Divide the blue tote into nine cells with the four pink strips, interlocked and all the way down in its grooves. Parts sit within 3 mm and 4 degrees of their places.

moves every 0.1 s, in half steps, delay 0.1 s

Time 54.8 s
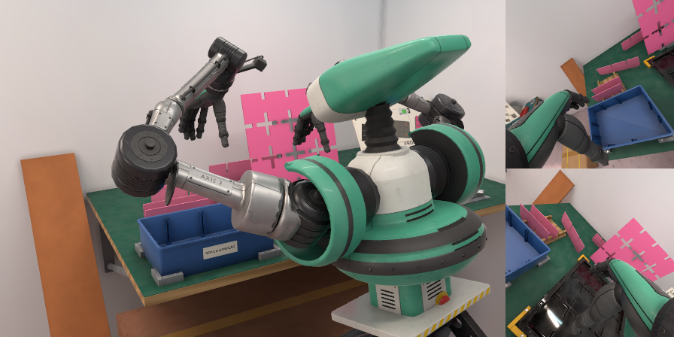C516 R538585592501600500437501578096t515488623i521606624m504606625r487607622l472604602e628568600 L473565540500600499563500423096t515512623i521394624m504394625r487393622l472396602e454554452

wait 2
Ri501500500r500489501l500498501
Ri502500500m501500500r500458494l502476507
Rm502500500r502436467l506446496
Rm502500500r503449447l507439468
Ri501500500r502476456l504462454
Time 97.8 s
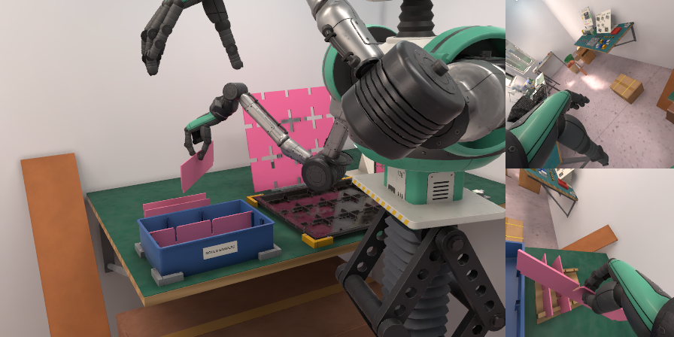C516 R456593606491600501403491520000t515537624i523551625m506552624r490543556l478542551e543596570 L481513433500600500598500520096t515512623i521394624m504394625r487393622l472396602e539521383

R514502439498436500500
R514502439496436497500
R512502439496436497500
R512502439498436500500
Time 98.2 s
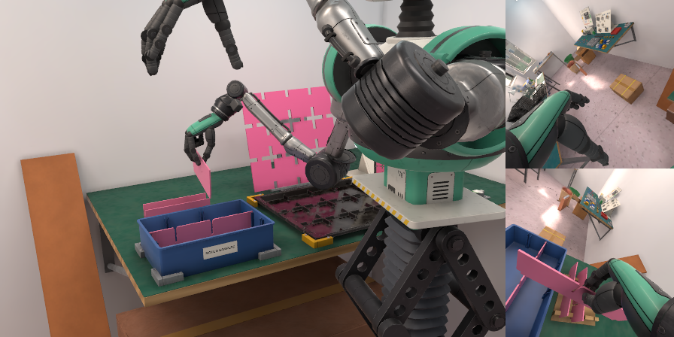C516 R459594593493600498404492473000t515537624i523551625m506552624r490543556l478542551e546596574 L481513433500600500598500520096t515512623i521394624m504394625r487393622l472396602e539521383

R512500439498436500500e500488528
R512500439498436498500e508476554
R513500441498436498500e513466571
R513502441498438500500e510458577
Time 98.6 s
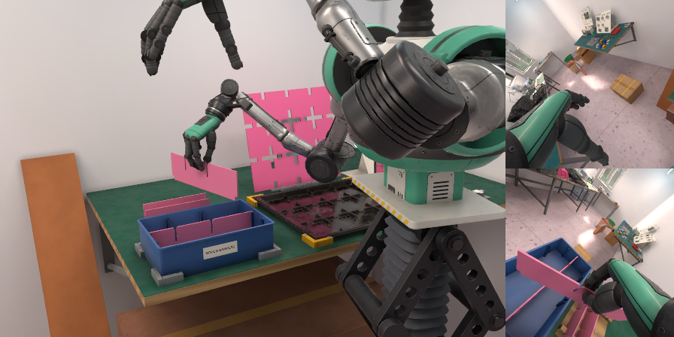C516 R462594579495600496427494432000t515537624i523551625m506552624r490543556l478542551e546593581 L480513433500600500598500520096t515512623i521394624m504394625r487393622l472396602e539521383

R514502439498438500500e496456564
R512502439498436498500e482456552
R512500439498436498500e468460535
R512502437498438498500e463460530
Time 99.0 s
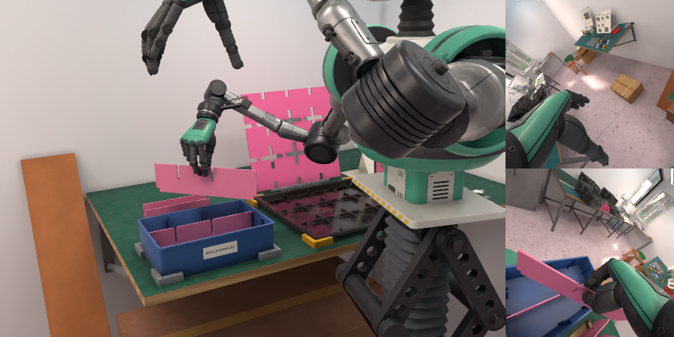C516 R465594566499600495467495406000t515537624i523551625m506552624r490543556l478542551e546583595 L481513433500600500598500520096t515512623i521394624m504394625r487393622l472396602e539521383

R510500437498438500500e457454530
R512502439498438500500e450456518
R511512443498440498500e450464506
R511524447498446498500e453470501
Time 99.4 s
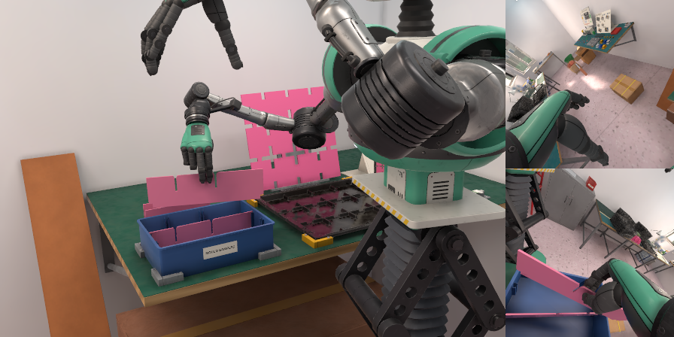C516 R468594552502600495513495401000t515537624i523551625m506552624r490543556l478542551e536574600 L480513433500600500598500520096t515512623i521394624m504394625r487393622l472396602e539521383

R508540463500462500500e471480501
R503550478500478500500e488498496
R501542492498490500500
R500528498
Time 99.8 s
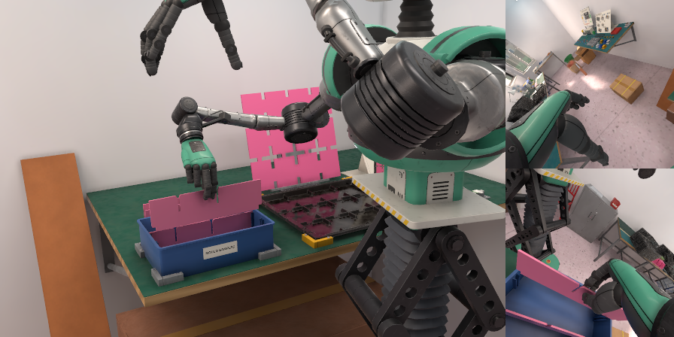C516 R469603545504600496538495408000t515537624i523551625m506552624r490543556l478542551e529570600 L480513433500600500598500520096t515512623i521394624m504394625r487393622l472396602e539521383

R500512500
R502504500
hold
hold
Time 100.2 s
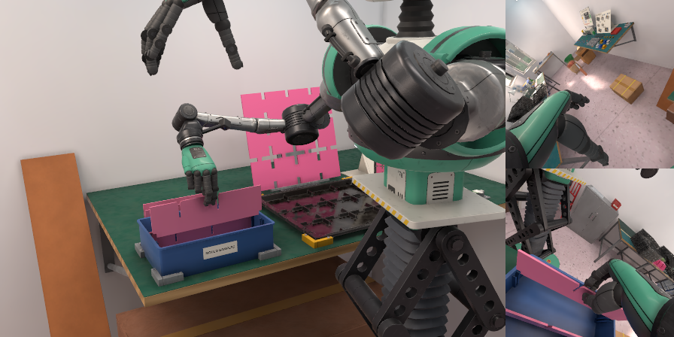C516 R469606545504600495538494408000t515537624i523551625m506552624r490543556l478542551e530572599 L480513433500600500598500520096t515512623i521394624m504394625r487393622l472396602e539521383

R502502500
R504504503502500498500
R504506503502498498500
R504508501
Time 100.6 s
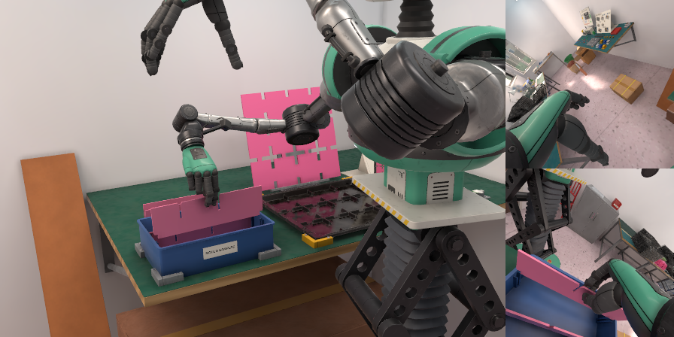C516 R470607546504600496538495408000t515537624i523551625m506552624r490543556l478542551e530572599 L480513433500600500598500520096t515512623i521394624m504394625r487393622l472396602e539521383

R502510500
R500510500500500498500
R500510500
R498512498
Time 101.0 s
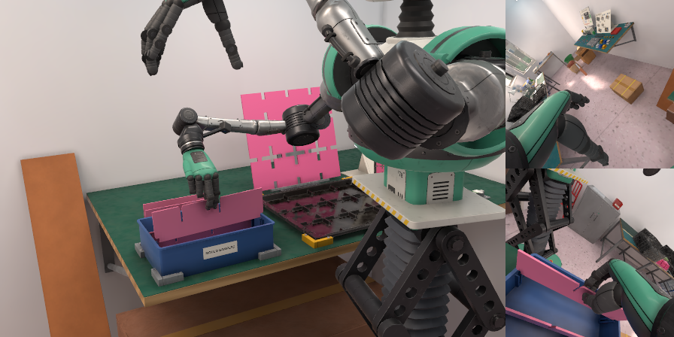C516 R470609546505600496539495408000t515537624i523551625m506552624r490543556l478542551e530572599 L480513433500600500598500520096t515512623i521394624m504394625r487393622l472396602e539521383

R498512498
R498510498
R498510500500500502500
R500512502499500504500
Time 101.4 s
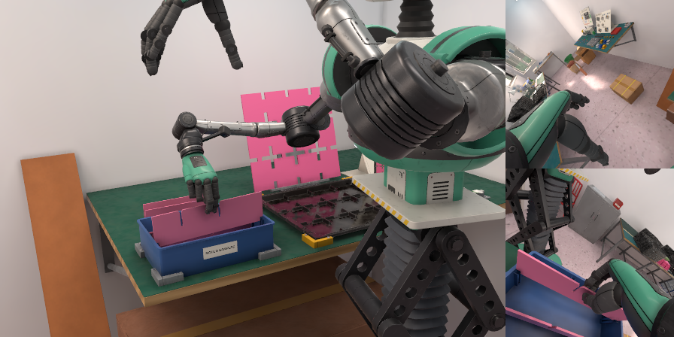C516 R470612545505600496539495408000t515537624i523551625m506552624r490543556l478542551e530573598 L480513433500600500598500520096t515512623i521394624m504394625r487393622l472396602e539521383

R504512503499500506500
R504510503497500506500
hold
hold
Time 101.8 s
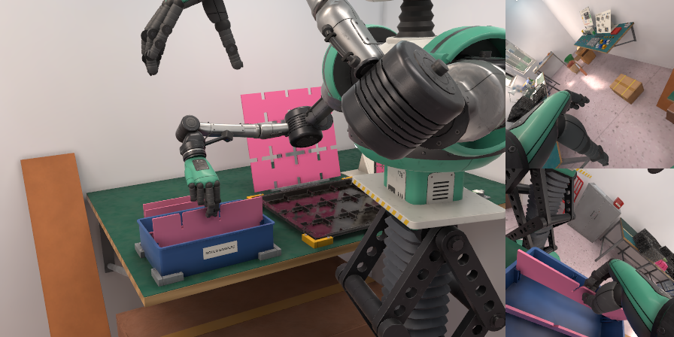C516 R470614546502600495539495408000t515537624i523551625m506552624r490543556l478542551e532573599 L481513433500600500598500520096t515512623i521394624m504394625r487393622l472396602e539521383

hold
R502512500
R502524500500500502500
R502534500
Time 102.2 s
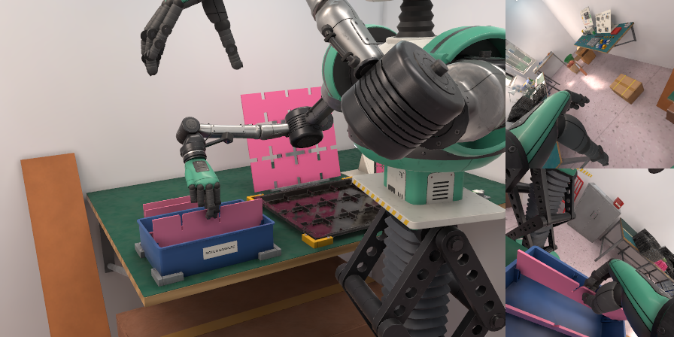C516 R470616546502600495539495408000t515537624i523551625m506552624r490543556l478542551e533574599 L480513433500600500598500520096t515512623i521394624m504394625r487393622l472396602e539521383

R500540500
R500544500
R500542500
R500534498
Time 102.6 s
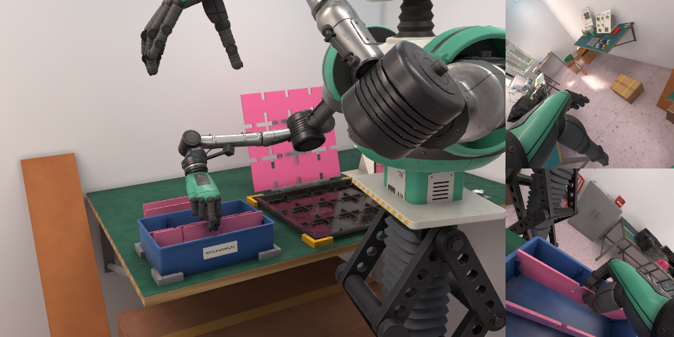C516 R470625546501600495539495408000t515537624i523551625m506552624r490543556l478542551e534576598 L480513433500600500598500520096t515512623i521394624m504394625r487393622l472396602e539521383

R500526500
R500518500
R500512500
hold
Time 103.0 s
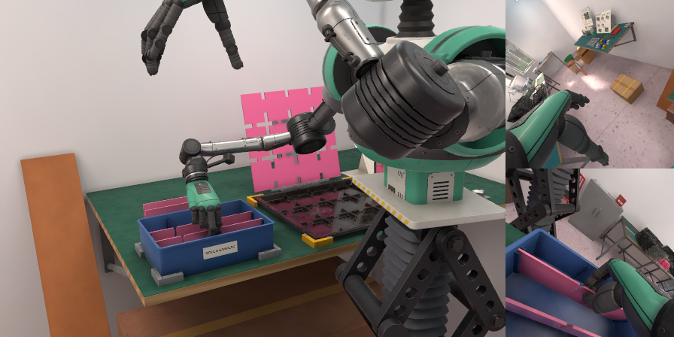C516 R470629546501600495539495408000t515537624i523550625m506552624r490543556l478542551e534577596 L481513433500600500598500520096t515512623i521394624m504394625r487393622l472396602e539521383

hold
hold
R500504500t501508498i500496499m500497499
R502498500t500503499i500499499m500499499
R502496500t500499500i499500500m500501500
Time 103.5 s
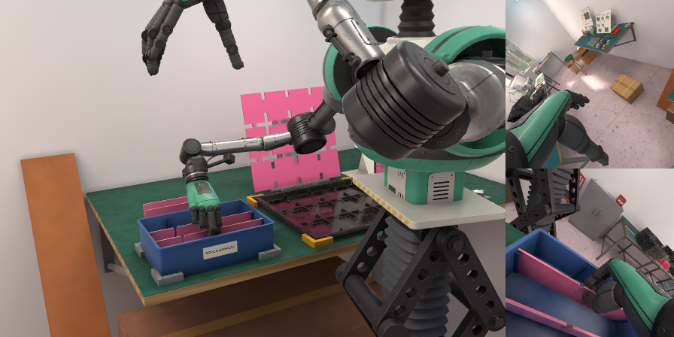C516 R470629546501600495539495408000t515537624i523551625m506552624r490543556l478542551e534577596 L481513433500600500598500520096t515512623i521394624m504394625r487393622l472396602e539521383

R500494500t500499500i499501500m500501500
R500486500t500498500i500502500m500502500
R500476500t500498500i500502500m500502500
R500458502500504500500t500494500i500507500m500507500r500499501l500499501
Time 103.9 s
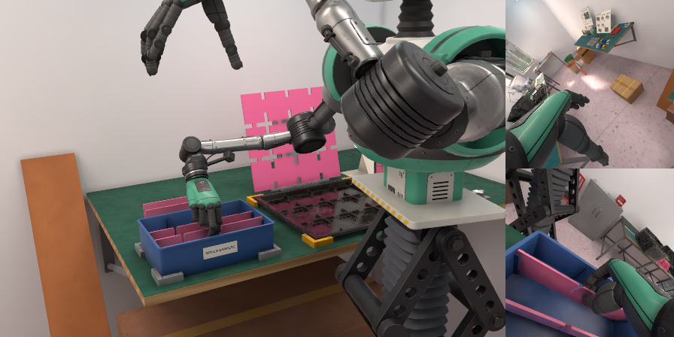C516 R470627546501600495539495408003t514535624i523553625m506554624r490543556l478542551e534577597 L480513433500600500598500520096t515512623i521394624m504394625r487393622l472396602e539521383

R497444506500512500500t500489500i500515500m500513500r501497503
R490450515500530500500t501489500i501516500m500514500r500498506l500499504
R484464524500548500500t501493500
R481476529498558500500m500505501r500500503l501499506
